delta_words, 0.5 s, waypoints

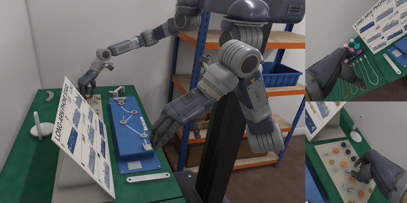R -304 538 1033, 0 100 0, -71 0 -70, 6, tips 15 32 124, 16 61 125, 7 44 75, -10 40 66, -22 39 59. L 80 334 446, 0 100 0, 97 0 26, 96, tips 15 12 123, 21 -106 124, 4 -106 125, -13 -107 122, -28 -104 102. Base. Camera 613, 3 47 88, 100 -6 0

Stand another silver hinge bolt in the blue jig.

R right 1 down 26 away 1 open 1t500500500i500500500m500500500r500500500l501500501 L right 0 B500500500
